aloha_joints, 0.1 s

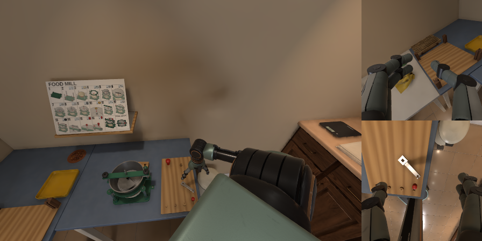R joints -24 48 110 43 -79 137, 315 -422 153, 1 -1 -100, -54 -84 0, 126, tips 0 -74 146, 12 73 147, -12 73 147. L joints -17 11 128 -31 -52 108, 508 367 364, 84 43 -34, 29 -87 -39, 32, tips 0 25 145, 12 -24 147, -12 -24 147. Torso joints 925. Base. Head -48 40. Camera 108 -64 896, 51 -57 -64, -75 -66 0
[-0.302, 0.192, 2.228, -0.546, -0.904, 1.889, 0.26, 0.000, 0.025, 0.145, 0.012, -0.024, 0.147, -0.012, -0.024, 0.147, -0.423, 0.844, 1.912, 0.755, -1.377, 2.399, 1.00, 0.000, -0.074, 0.146, 0.012, 0.073, 0.147, -0.012, 0.073, 0.147, 0.925, 0.000, 0.000, 0.000, -0.844, 0.698]

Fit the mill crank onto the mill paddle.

[-0.301, 0.192, 2.228, -0.546, -0.904, 1.890, 0.26, 0.000, 0.026, 0.145, 0.012, -0.024, 0.147, -0.012, -0.025, 0.147, -0.418, 0.831, 1.905, 0.746, -1.381, 2.378, 0.98, 0.000, -0.067, 0.146, 0.012, 0.066, 0.147, -0.012, 0.066, 0.147, 0.925, 0.000, 0.000, 0.000, -0.844, 0.698]
